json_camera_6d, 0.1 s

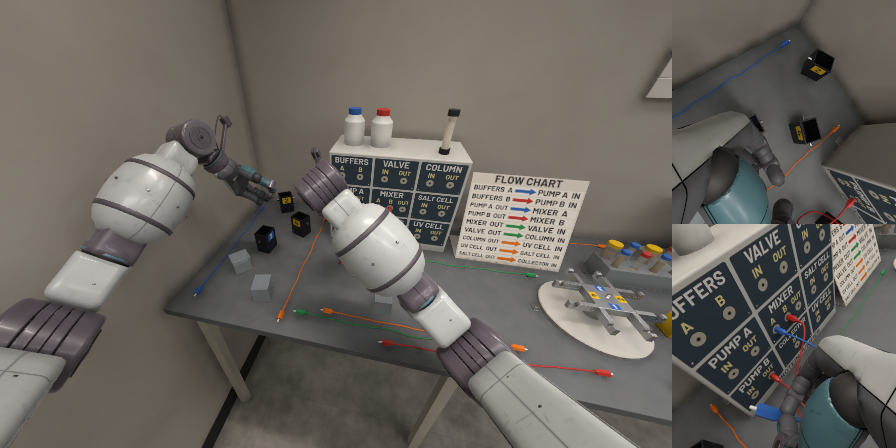R -17 -27 736, -42 24 87, 91 11 40, 0, tips 25 49 133, 28 66 135, 9 54 89. L -186 -86 743, 88 39 27, 42 -36 -83, 7, tips 24 -39 134, 26 -78 135, 8 -55 92. Base. Camera 1414, 0 -82 -58
{"right": {"position": [-0.017, -0.027, 0.736], "rotation": [0.002, -0.964, 0.266, 0.907, 0.114, 0.404], "gripper": 0.000, "thumb": [0.025, 0.049, 0.133], "index": [0.028, 0.066, 0.135], "middle": [0.009, 0.054, 0.089]}, "left": {"position": [-0.186, -0.086, 0.743], "rotation": [0.222, -0.848, 0.482, 0.417, -0.364, -0.833], "gripper": 0.007, "thumb": [0.024, -0.039, 0.134], "index": [0.026, -0.078, 0.135], "middle": [0.008, -0.055, 0.092]}, "base": [0.000, 0.000, 0.000]}

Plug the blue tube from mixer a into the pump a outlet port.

{"right": {"position": [0.010, -0.030, 0.746], "rotation": [0.157, -0.955, 0.253, 0.922, 0.233, 0.310], "gripper": 0.000, "thumb": [0.024, 0.053, 0.131], "index": [0.028, 0.063, 0.133], "middle": [0.009, 0.054, 0.088]}, "left": {"position": [-0.186, -0.086, 0.743], "rotation": [0.222, -0.848, 0.482, 0.417, -0.364, -0.833], "gripper": 0.007, "thumb": [0.024, -0.038, 0.133], "index": [0.026, -0.078, 0.135], "middle": [0.009, -0.054, 0.092]}, "base": [0.000, 0.000, 0.000]}
